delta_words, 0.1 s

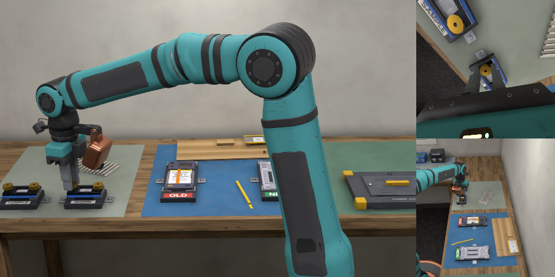R -352 645 1232, 0 100 0, 30 0 95, 24. Camera 696, -1 40 92, 100 2 0

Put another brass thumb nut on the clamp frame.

R up 1 ccw 7 open 10
